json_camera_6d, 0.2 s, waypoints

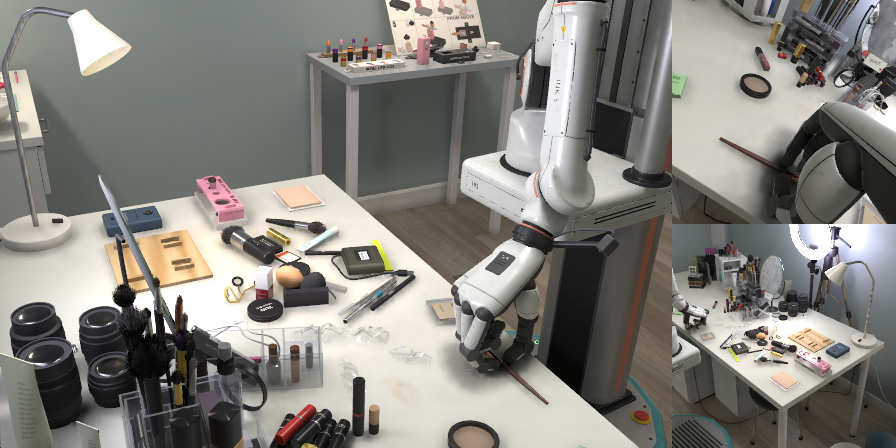R 254 223 1113, 6 95 32, -88 20 -42, 3, tips 25 49 154, 25 85 156, 9 61 105, -14 57 93, -30 56 84. Base. Camera 1423, 0 -90 -44
{"arm": {"position": [0.254, 0.223, 1.113], "rotation": [0.467, 0.254, -0.847, -0.882, 0.203, -0.425], "gripper": 0.003, "thumb": [0.025, 0.049, 0.154], "index": [0.025, 0.085, 0.156], "middle": [0.009, 0.061, 0.105], "ring": [-0.014, 0.057, 0.093], "little": [-0.030, 0.056, 0.084]}, "base": [0.000, 0.000, 0.000]}

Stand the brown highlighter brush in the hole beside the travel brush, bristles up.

{"arm": {"position": [0.254, 0.224, 1.114], "rotation": [0.466, 0.262, -0.845, -0.882, 0.208, -0.422], "gripper": 0.000, "thumb": [0.025, 0.051, 0.155], "index": [0.025, 0.082, 0.157], "middle": [0.009, 0.061, 0.105], "ring": [-0.014, 0.057, 0.093], "little": [-0.030, 0.056, 0.084]}, "base": [0.000, 0.000, 0.000]}
